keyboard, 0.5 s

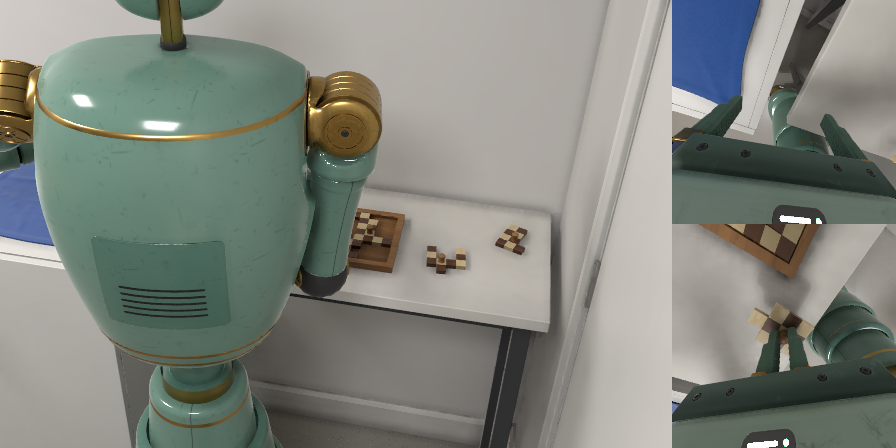R -111 1055 1395, 0 100 0, 48 0 -88, 13. L -385 1046 1454, 0 100 0, 100 0 -3, 110. Base. Camera 1119, 2 59 81, 100 -3 0

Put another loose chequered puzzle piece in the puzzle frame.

R> d44 w4 q19 x13
